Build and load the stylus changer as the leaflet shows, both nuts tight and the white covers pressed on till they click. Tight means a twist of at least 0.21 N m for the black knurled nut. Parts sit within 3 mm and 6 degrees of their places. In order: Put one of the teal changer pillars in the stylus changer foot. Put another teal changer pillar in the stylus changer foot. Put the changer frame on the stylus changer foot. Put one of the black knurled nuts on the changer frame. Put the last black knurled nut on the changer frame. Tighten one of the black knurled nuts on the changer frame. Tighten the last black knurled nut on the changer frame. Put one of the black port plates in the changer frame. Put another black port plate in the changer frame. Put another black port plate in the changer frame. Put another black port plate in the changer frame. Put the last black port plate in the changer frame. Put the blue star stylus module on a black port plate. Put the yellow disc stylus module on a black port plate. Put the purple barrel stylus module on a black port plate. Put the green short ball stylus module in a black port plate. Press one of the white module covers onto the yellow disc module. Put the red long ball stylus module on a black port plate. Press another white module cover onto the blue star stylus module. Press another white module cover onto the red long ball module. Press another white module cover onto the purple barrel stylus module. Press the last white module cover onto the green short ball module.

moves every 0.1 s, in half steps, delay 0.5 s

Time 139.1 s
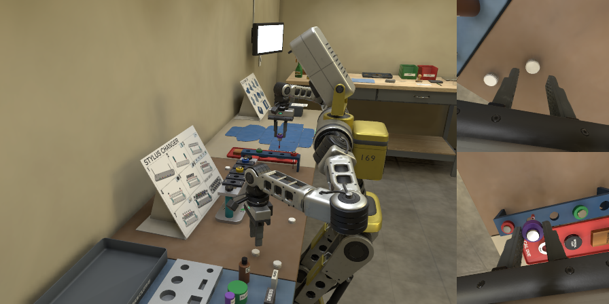C520 R558629655500600500404500526028e612589695 L523661494500600500475500597040e572606441

R440486414
R438490413
R438496413499502502500
R438502413
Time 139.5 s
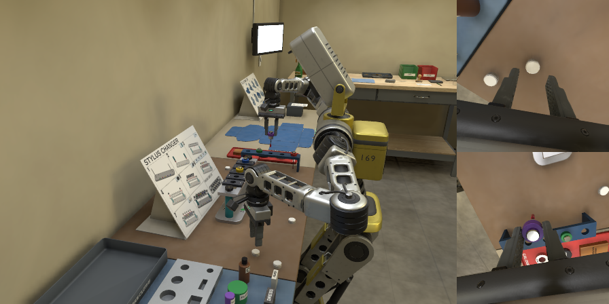C520 R545622637500600501404500527028e589577690 L523661494500600500475500597040e572606441

R438504413e427486423
R439508416e435490423
R445514425e445498429
R465524453e464508455
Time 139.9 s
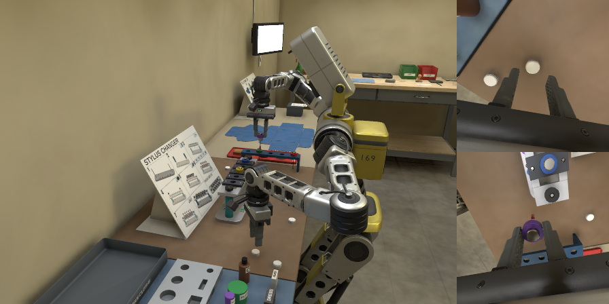C520 R532619618500600500404500527028e569570677 L523661494500600500475500597040e572606441

R487530483e485512486
R497522501
hold
hold
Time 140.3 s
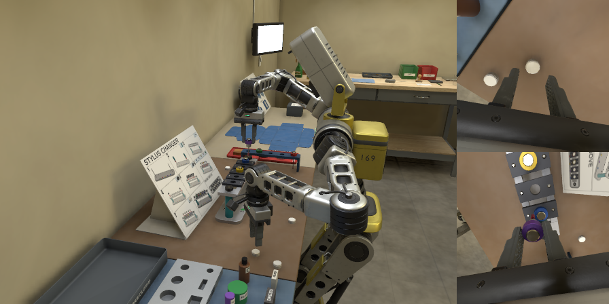C520 R519620600500600500404500528028e554568660 L523661494500600500475500597040e572606441

hold
R500508500
R502518501
R502528501
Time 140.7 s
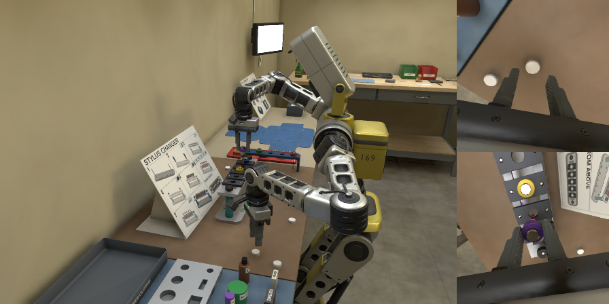C520 R516625596500600500404500528028e552570658 L523661494500600500475500597040e572606441

R499532502
R500538500
R500542500
R500542500
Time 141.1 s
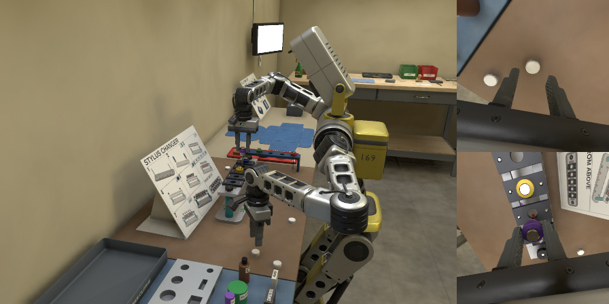C520 R516627596500600500404500528028e552571659 L523661494500600500475500597040e572606441

R500536500
R501528498
R500520500498500499513e498504499
R500512500
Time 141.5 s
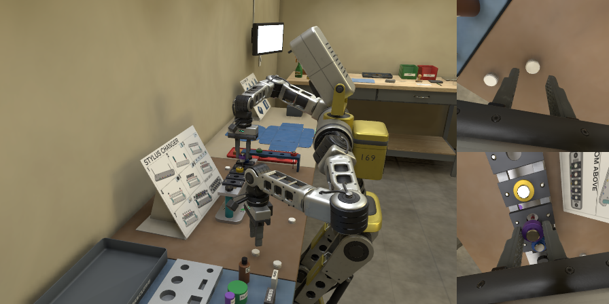C520 R516635596500600500404500528028e551575659 L523661494500600500475500597040e572606441

R500502500500500500500
R500500500
R500498500
R500484500
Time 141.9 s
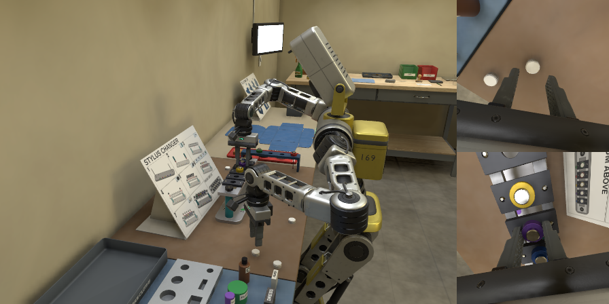C520 R516642596500600500404500528042e550578659 L523661494500600500475500597040e572606441

R501472505
R510472534
R520480568500500500503
R527492591
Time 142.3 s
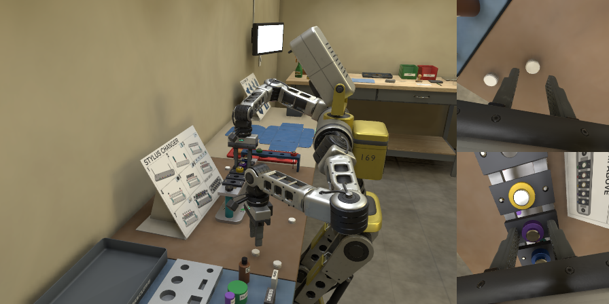C520 R516642596500600500404500528041e550577659 L523661494500600500475500597040e572606441

R529502599e566506573
R529508602e572508570
R529506602
R531506603501498498500
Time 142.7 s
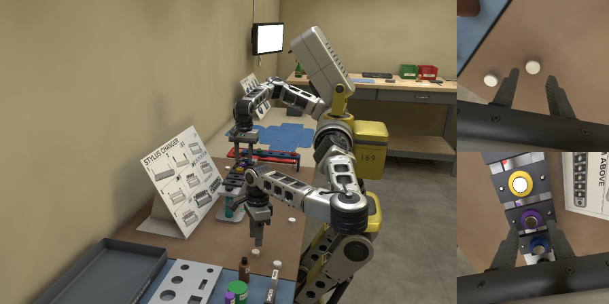C520 R518637603500600500404500528045e555576665 L523661494500600500475500597040e572606441

R531506603
R531508603
R529508602e583518536
R529506602
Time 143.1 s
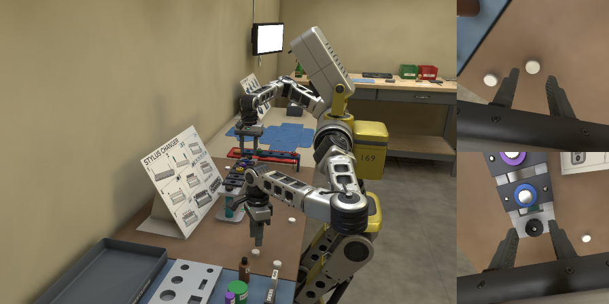C520 R525637625500600499404500528044e570578681 L523661494500600500475500597040e572606441

R529504602
R529506602
R526508593
R518516563
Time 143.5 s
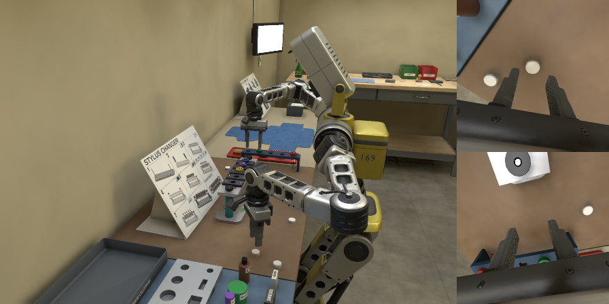C520 R531639647500600499404501527044e588583691 L523661494500600500475500597040e572606441

R510522534502498501500
R503516514
R501506503
hold
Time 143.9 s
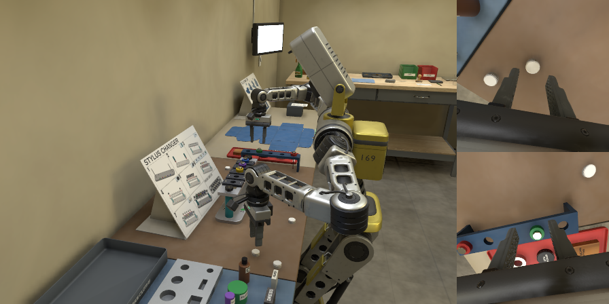C520 R538640668500600499404501527044e604589695 L523661494500600500475500597040e572606441

hold
hold
R498520499
R498540499
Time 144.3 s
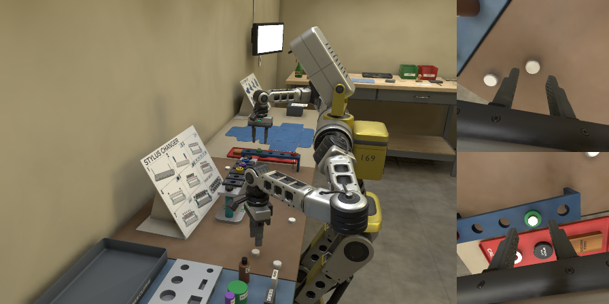C520 R539643673500600500404500526044e608591696 L523661494500600500475500597040e572606441

R500548500
R500544500
R501532498
R500516500
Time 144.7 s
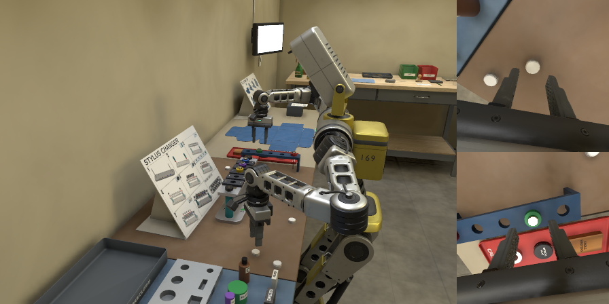C520 R539645673500600500404500526044e607591696 L523661494500600500475500597040e572606441

hold
hold
R500500500500502500460
R500500500500502500460
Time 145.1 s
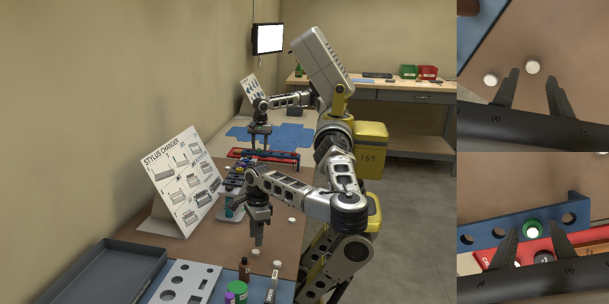C520 R539654673500600500404500526044e607593696 L523661494500600500475500597040e572606441

R500500500500500500460
R500500500500500500490
R500496500500500500490
R500482500500500500490
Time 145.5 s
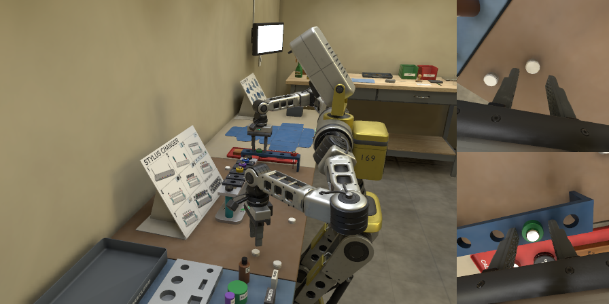C520 R539655673500600500404500527043e607593696 L523661494500600500475500597040e572606441

R498462499e503484499
R499432497
R497408489
R491410464
R482424437
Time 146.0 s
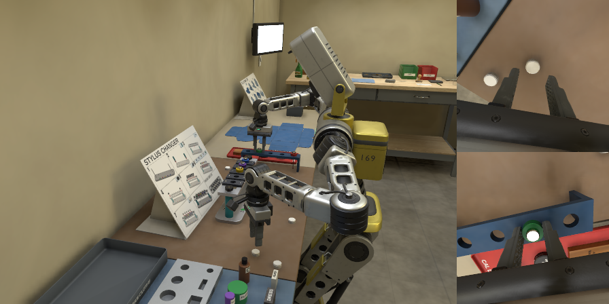C520 R539653673500600500404500527028e607593696 L523661494500600500475500597040e572606441

R473448413
R471468401e429458478
R470478395
R471478394
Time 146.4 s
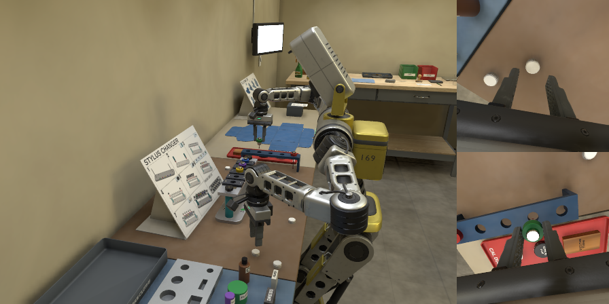C520 R538636669500600500404500527028e605588695 L523661494500600500475500597040e572606441

R471478394
R468480394
R468484394e422466443
R469488392e425466435
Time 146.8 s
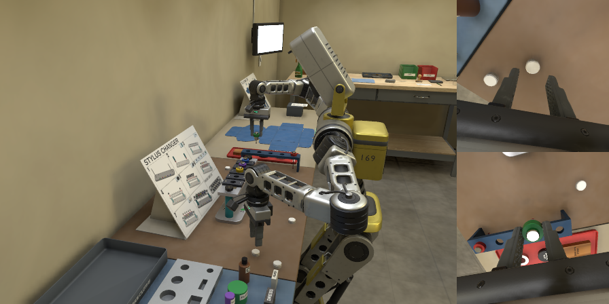C520 R532628649500600501404500527028e590579691 L523661494500600500475500597040e572606441

R469492392500502500500e428472430
R469496392e431480425
R469502392e437486419
R471504394e441492415
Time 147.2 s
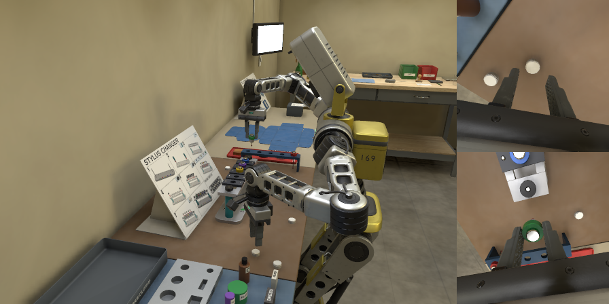C520 R525624626500600500404500527028e572572680 L523661494500600500475500597040e572606441

R470508395e445500413
R468510394e452502410
R469512392e458504404
R469510392e465506399
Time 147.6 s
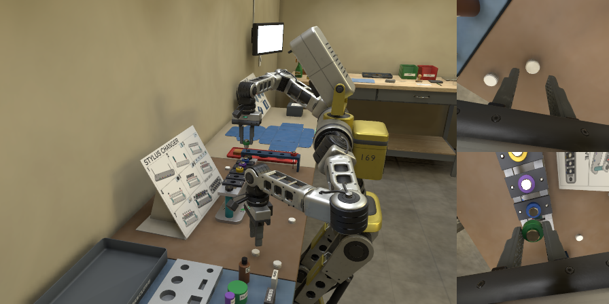C520 R519623603501600501404501528028e557567663 L523661494500600500475500597040e572606441

R469510397499500502500e474510400
R471512405e481516404
R480520436e487518436
R490524470499500502500e493514473
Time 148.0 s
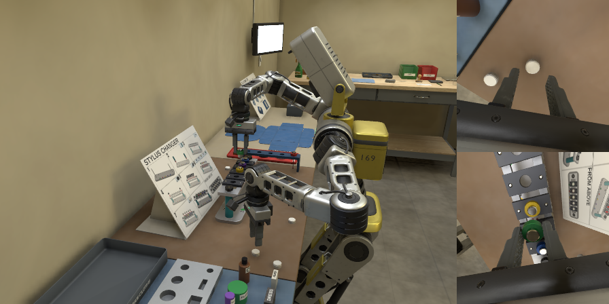C520 R512625580501600501404501528028e546568643 L523661494500600500475500597040e572606441

R494518494
hold
hold
hold
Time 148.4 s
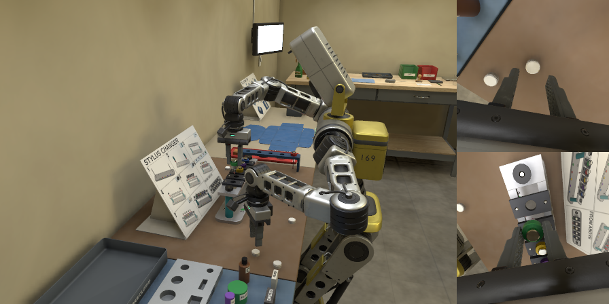C520 R507628560501600501404501528028e541571623 L523661494500600500475500597040e572606441

R502506501 L500520500
R503516499 L500540500
R501528498 L500550500e487484502
R500534500 L499546502e484476500
R500536500 L500530500e490486501
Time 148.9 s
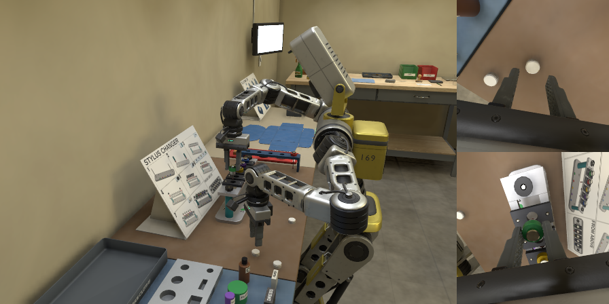C520 R506630560500600500404500528028e541572623 L523661494500600500475500597040e572606441

R500536500 L500514500500502500460
R500530500
R500520500500500500513 L500502500500500500500
R500508500
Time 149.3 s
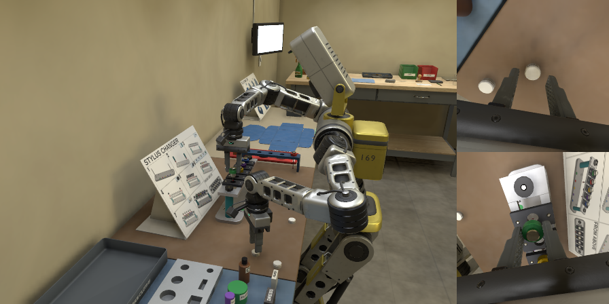C520 R506634559500600500404500528028e540574623 L523670494500600500475500597040e570603441

hold
R500502500
hold
hold
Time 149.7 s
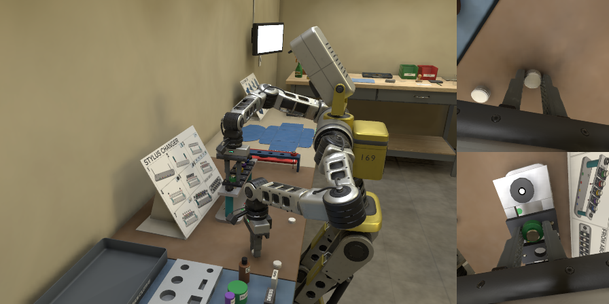C520 R506641559500600500404500528028e539577623 L523673494500600500475500597024e570602441

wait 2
R500498500 L500498500
R500484500 L500484500
R503470507 L500470500
R514466534497498501500 L500464500
R527472563497496501500e517472576 L500466500
R537484586497494501500e524476596 L501478503
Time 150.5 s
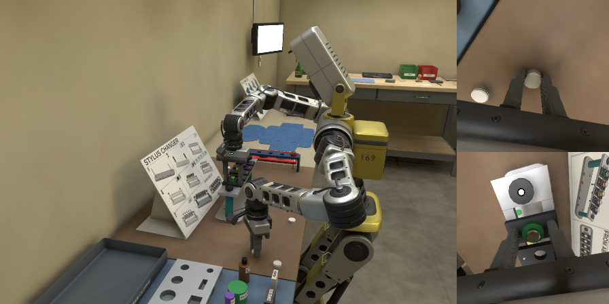C520 R506642559500600500404500528041e539578623 L523673494500600500475500597024e570602441

R542492593497494501503e532486606
R541494598496494500500e538494607
R543494599496492500500e546498605
R546496598497492501500e554500600
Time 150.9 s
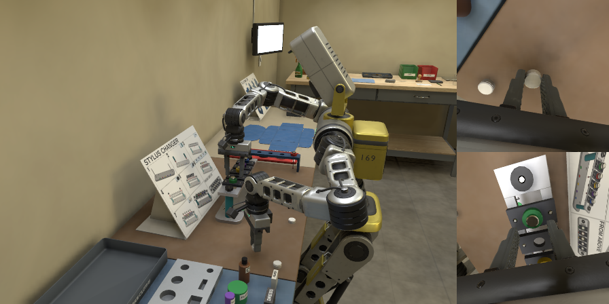C520 R509636566500600499404500527041e541573632 L523666494500600500475500597024e572603441

R550498596497494501500e561506596 L500500500
R552500595496494500500e571510592
R556502593496492500500
R561504588498492499500
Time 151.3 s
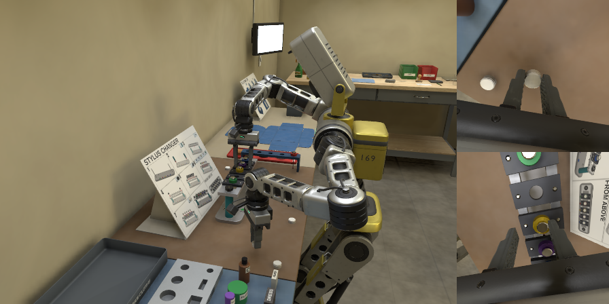C520 R518634587499600495402500522044e549571654 L523665494500600500475500597024e571603441

R563504585498494499500
R567506583497494498500
R572508581496492500500
R575510581497492501500
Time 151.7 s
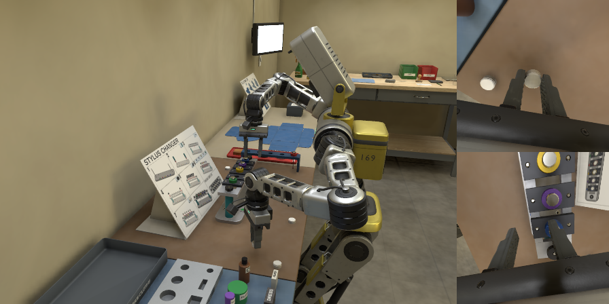C520 R530634607498600492401500517044e565573675 L523665494500600500475500597024e571603441

R574512578498494499500
R574512578497494498500
R574512578497492498500
R574510578497492498500
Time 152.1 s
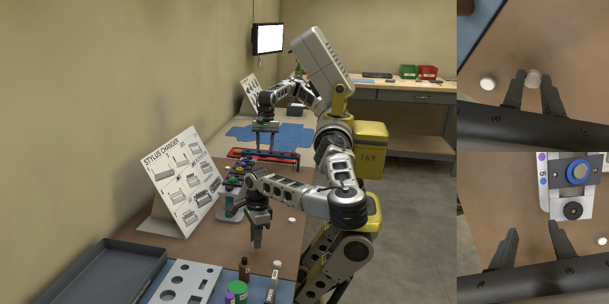C520 R544635625499599489401500512044e586580690 L523665494500600500475500597024e571603441

R574510578498494499500
R573510577498494499500e626562466
R569512572497494498500
R547520550497494498500
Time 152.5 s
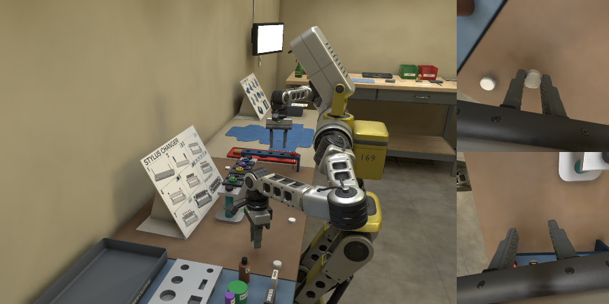C520 R560637641499599486400500507044e615591696 L523665494500600500475500597024e571603441

R526524527
R510516511
R502506504
hold
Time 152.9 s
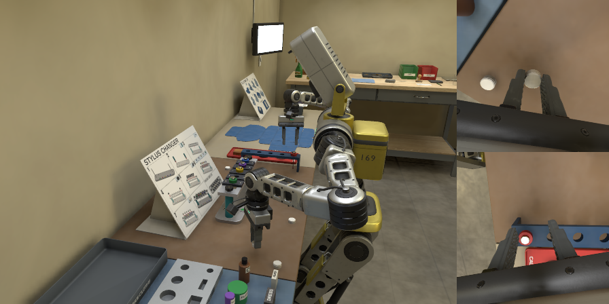C520 R575640657499599483400500503044e642604689 L524665494500600500475500597024e571603441

hold
R499520502
R499540502
R500548500
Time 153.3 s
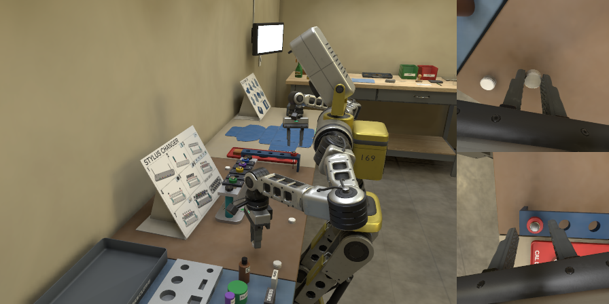C520 R579643660500598483400500501044e647606686 L523665494500600500475500597024e571603441

R500544500
R500532500
R500516500499500502500
Re502508497
hold
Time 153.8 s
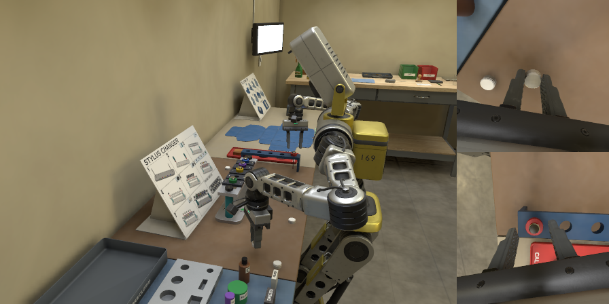C520 R579649660501598483400501501044e648606685 L523665494500600500475500597024e571603441

hold
R500500500500500500460
R500500500500500500460
R500500500500500500461
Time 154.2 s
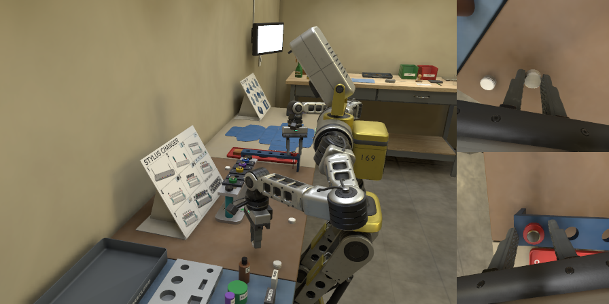C520 R579654660500598482400500501044e649606685 L523665494500600500475500597024e571603441

hold
R500498500
R500482500
R500462500
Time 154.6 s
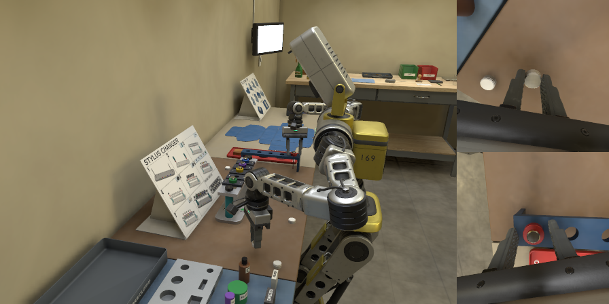C520 R579654660500598482400500501029e649607685 L523665494500600500475500597024e571603441

R500432500
R498408499
R487402483
R472412465
R454436441
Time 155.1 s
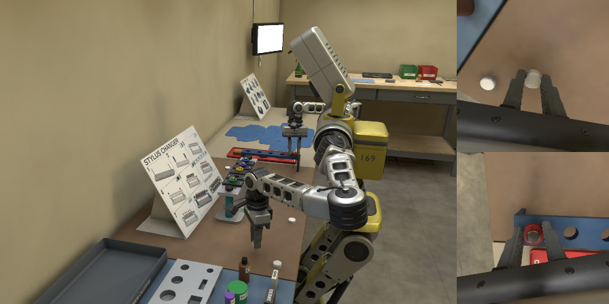C520 R579652660500598482400500501028e649606685 L523665494500600500475500597024e571603441

R440458422
R435470411
R433470410e378426508
R432470412
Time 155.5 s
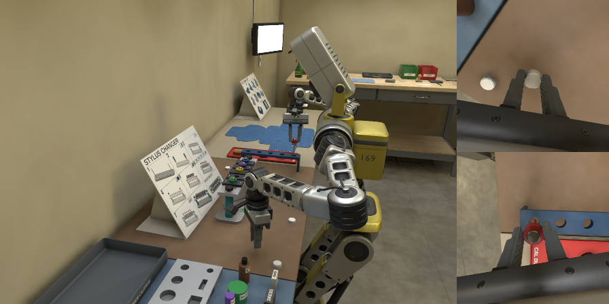C520 R577633658499598483400500501028e639602690 L524665494500600500475500597024e571603441

R432470412499502502500
R433474410
R432478412
R430484411e393450445
